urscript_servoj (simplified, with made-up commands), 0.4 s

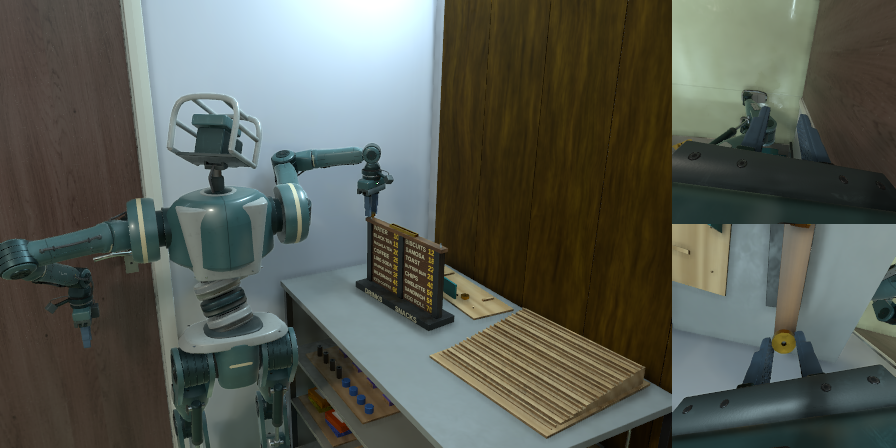R joints 104 5 77 107 73 96 31, 237 -553 286, 0 0 -100, -56 83 0, 29. L joints 83 114 -126 135 -122 59 -61, 168 412 7, 1 1 -100, 100 -1 1, 36. Torso joints 400. Base. Camera -1613 217 918, 90 -31 -32, -33 -94 -1
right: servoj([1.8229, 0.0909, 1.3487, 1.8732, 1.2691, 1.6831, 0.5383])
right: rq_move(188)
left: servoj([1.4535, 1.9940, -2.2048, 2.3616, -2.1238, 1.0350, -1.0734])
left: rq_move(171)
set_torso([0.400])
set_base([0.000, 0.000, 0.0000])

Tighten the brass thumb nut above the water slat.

right: servoj([1.7867, 0.1010, 1.3220, 1.8684, 1.2964, 1.7216, 1.4478])
right: rq_move(253)
left: servoj([1.4536, 1.9953, -2.2013, 2.3635, -2.1212, 1.0387, -1.0743])
set_torso([0.399])
set_base([0.000, 0.000, 0.0001])
